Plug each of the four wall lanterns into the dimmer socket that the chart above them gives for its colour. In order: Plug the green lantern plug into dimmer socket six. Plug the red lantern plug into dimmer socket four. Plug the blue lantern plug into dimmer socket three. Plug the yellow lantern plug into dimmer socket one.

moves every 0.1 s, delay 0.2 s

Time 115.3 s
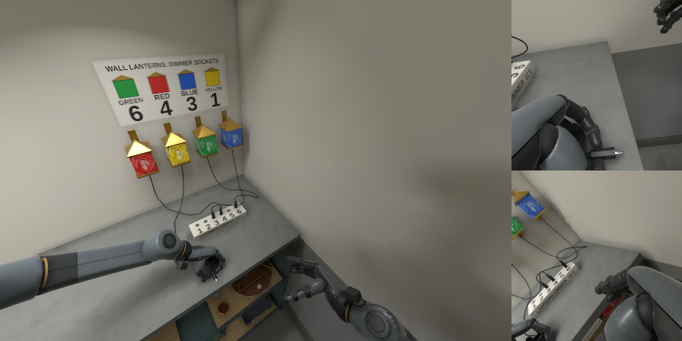C537 R526641312407534514524526593096t517487622i529606623m506607625r482607621e602606204 L466668328526590465435489424003t517470608i525443609m506457574r487460566e386576274

Lt501496498i500504498m500500499r500500499
Lt501493497i500507496m500500497r500500497
Lt501495499i500505498
Li500504498m500500497r500500497
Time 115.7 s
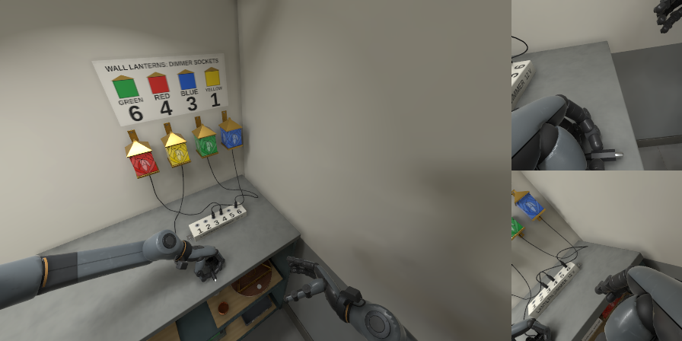C537 R526641312407534514524527593096t517487622i529606623m506607625r482607621e602606204 L466668328525590465435489424002t517469608i525446609m506457574r487460566e386576274

Lm500500497r500500497
L500499500501500500500m500500497
L500494500502500501500m500500497r500500497
L500487500505501501500
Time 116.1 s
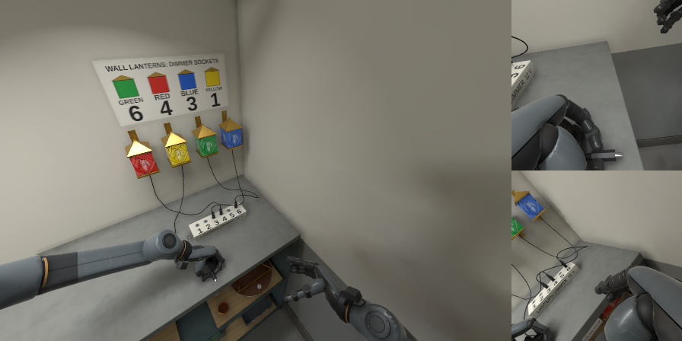C537 R526641312407534514524526593096t517487622i529606623m506607625r482607621e602606204 L466668328525590465435489424001t517469608i525446609m506456570r487460562e386576274

L498478503509503502500
L496470507512504504500
L494467512514504505500t501495498m500499499r500499499
L493466515516505504500
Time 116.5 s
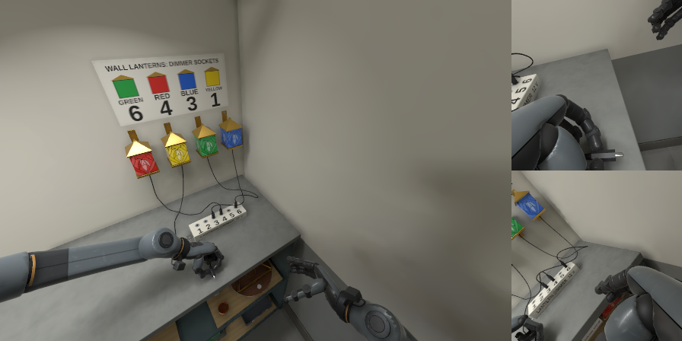C537 R526641312407534514524527593096t517487622i529606623m506607625r482607621e602606204 L465661330522594474434495425001t517469608i525446609m506456568r487460560e384571273

L491468517517506504500
L490471517517505505500
L490476517516505505500
L490481517516505505500
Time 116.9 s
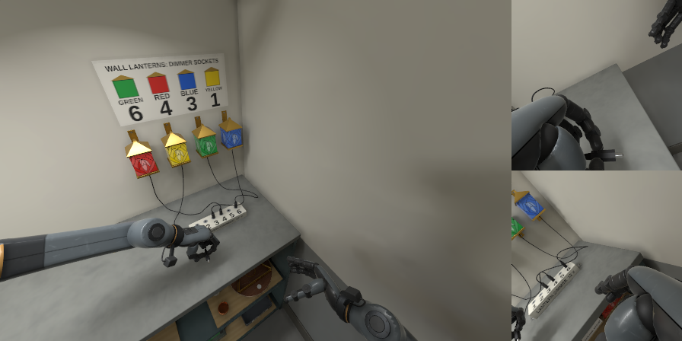C537 R526641312407534514524527593096t517487622i529606623m506607625r482607621e602606204 L462648336515599493429506430002t517469608i525446609m506456567r487459559e381561270

L489488518517505505500
L488492519517505505500
L487496518517505505500i500504498
L488497518517506505500
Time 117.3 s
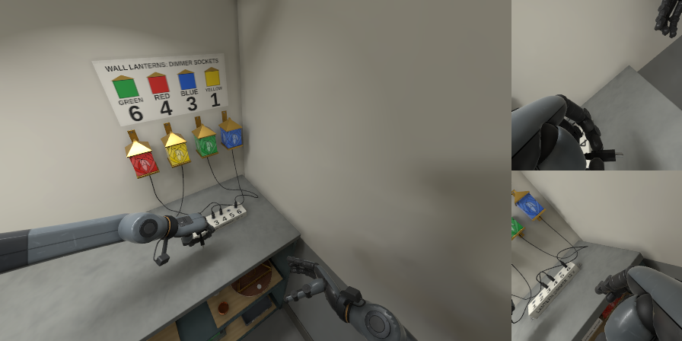C537 R526641312407534514524527593096t517487622i529606623m506607625r482607621e602606204 L456639346507598521422519440002t517469608i525446609m506456567r487459559e379557267

L489499518517506505500m500500499
L488499519517505505500t501494498i499505497r500499499
L488499519517505505500i499506497m500500498
L488498519517505505500t501493497i499507496m500500498r500499498
